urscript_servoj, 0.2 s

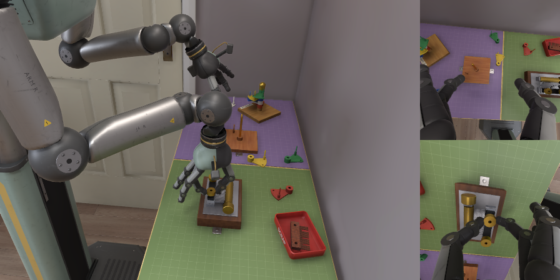R joints 11 7 -49 93 67 -104 148, 422 -69 82, 0 0 -100, -97 -23 0, 18, tips 0 -19 145, 23 78 145, 0 17 146, -23 87 141. L joints -22 3 -14 134 39 -74 63, 436 219 210, 57 0 -82, 1 -100 1, 93, tips 0 56 145, 23 -102 129, 0 -55 146, -23 -102 129. Torso joints 924. Base. Camera 465 -706 666, -7 83 -56, 99 10 3
servoj([0.1974, 0.1174, -0.8541, 1.6195, 1.1743, -1.8113, 2.5797]) # right
rq_move(218) # right
set_thumb([0.000, -0.019, 0.145]) # right
set_index([0.023, 0.078, 0.145]) # right
set_middle([0.000, 0.017, 0.146]) # right
set_ring([-0.023, 0.087, 0.141]) # right
servoj([-0.3781, 0.0474, -0.2390, 2.3332, 0.6815, -1.2988, 1.0952]) # left
rq_move(67) # left
set_thumb([0.000, 0.056, 0.145]) # left
set_index([0.023, -0.102, 0.129]) # left
set_middle([0.000, -0.055, 0.146]) # left
set_ring([-0.023, -0.102, 0.129]) # left
set_torso([0.924])
set_base([0.000, 0.000, 0.0000])

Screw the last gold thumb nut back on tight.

servoj([0.1964, 0.1167, -0.8523, 1.6206, 1.1644, -1.8114, 2.5618]) # right
rq_move(246) # right
set_thumb([0.000, -0.018, 0.144]) # right
set_middle([0.000, 0.015, 0.145]) # right
set_thumb([0.000, 0.057, 0.145]) # left
set_index([0.023, -0.102, 0.130]) # left
set_ring([-0.023, -0.102, 0.130]) # left
